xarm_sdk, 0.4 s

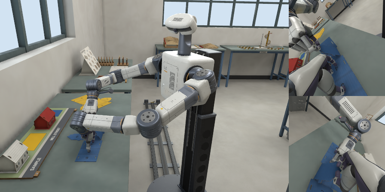R 544 -86 85, 2 4 -100, 41 91 4, 2, tips 13 35 105, 18 61 108, 6 43 74, -10 40 66, -21 39 60. L 582 9 15, 0 0 -100, 40 92 0, 48, tips 14 -4 123, 16 -89 124, 6 -44 74, -10 -40 66, -21 -39 60. Base. Camera 721 1020 673, -37 -86 -36, -92 39 2
right.set_servo_cartesian([543.8, -86.1, 85.3, 177.8, 0.0, 155.7])
right.set_gripper_position(19)
right.move_thumb(13.0, 35.0, 104.9)
right.move_index(18.0, 61.0, 107.5)
right.move_middle(6.3, 43.3, 74.3)
right.move_ring(-10.0, 40.0, 66.2)
right.move_little(-21.5, 39.2, 59.7)
left.set_servo_cartesian([581.5, 9.4, 14.8, -179.9, 0.3, 156.5])
left.set_gripper_position(422)
left.move_thumb(14.2, -3.7, 123.4)
left.move_index(15.5, -88.8, 124.0)
left.move_middle(6.3, -43.8, 74.3)
left.move_ring(-9.9, -40.2, 66.1)
left.move_little(-21.0, -39.2, 59.8)
base.move(0.0, 0.0, 0.0)

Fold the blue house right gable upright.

right.set_servo_cartesian([580.2, -101.0, 52.7, 177.7, 0.0, 155.8])
right.set_gripper_position(31)
right.move_thumb(17.0, 33.1, 106.9)
right.move_index(17.9, 61.4, 107.6)
right.move_middle(6.3, 43.3, 74.4)
right.move_ring(-10.0, 40.2, 66.8)
right.move_little(-20.4, 39.2, 59.5)
left.set_servo_cartesian([580.5, 10.6, 2.8, -180.0, -0.2, 156.2])
left.set_gripper_position(390)
left.move_thumb(13.0, -7.5, 123.4)
left.move_index(16.8, -88.3, 124.2)
left.move_middle(6.3, -43.8, 73.7)
left.move_ring(-9.9, -40.2, 66.0)
left.move_little(-21.6, -38.9, 59.1)
base.move(0.0, 0.1, 0.0)
